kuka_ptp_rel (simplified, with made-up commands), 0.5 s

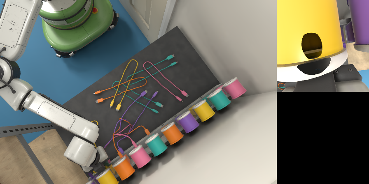R joints 64 86 -103 88 72 -54 31, 959 -271 139, 44 -1 -90, 0 -100 1, 10. Torso joints 440. Base. Camera 876 -49 1124, -8 6 -100, 58 81 0

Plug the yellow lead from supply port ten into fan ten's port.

PTP_REL {A1 -0.01, A2 -0.06, A3 0.00, A4 -0.03, A5 -0.01, A6 -0.08, A7 0.12}
GRIP(24.7)
SET_base({forward -0.7, left 0.1, turn_left -0.04})
